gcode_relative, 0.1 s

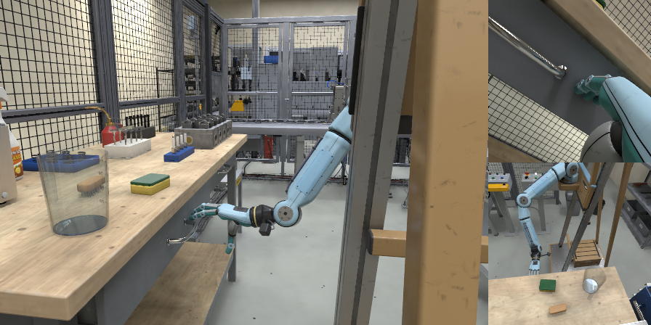R 479 554 0, 4 67 -74, 5 74 67, 96, tips 15 -24 116, 21 117 118, 4 118 118, -13 118 115, -28 116 94. Camera -429 310 420, 96 15 -21, 16 -99 0

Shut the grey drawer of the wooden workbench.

G91 G1 X0.1 Y8.0 Z0.0
